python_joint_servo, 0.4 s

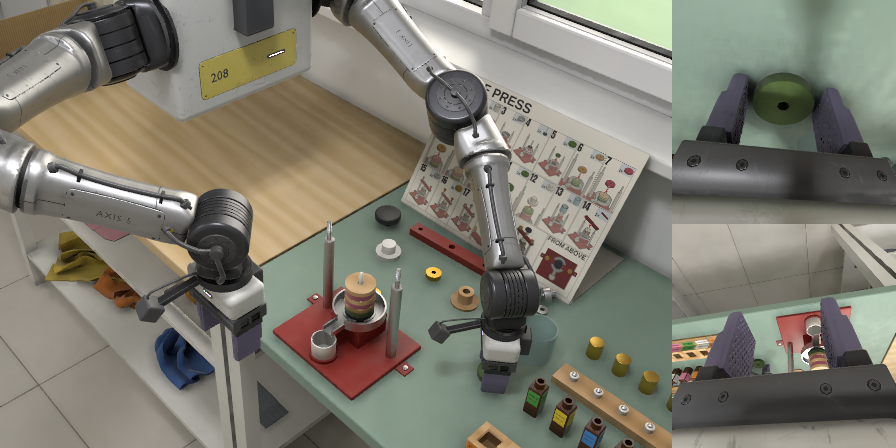R joints 111 61 -124 112 94 -72 -43, 471 -341 246, 0 0 -100, -100 0 0, 60. L joints 74 -2 -120 34 105 -60 -104, 643 49 14, 0 1 -100, -64 77 0, 60. Torso joints 373. Base. Camera 1067 -728 994, -56 54 -63, 68 73 2
right.servo_j([1.940, 1.057, -2.168, 1.951, 1.640, -1.256, -0.744])
right.gripper.move(0.060)
left.servo_j([1.288, -0.033, -2.093, 0.600, 1.834, -1.053, -1.807])
left.gripper.move(0.060)
torso.move(0.373)
base.move(0.000, 0.000, 0.000)

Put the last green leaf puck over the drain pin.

left.gripper.move(0.058)
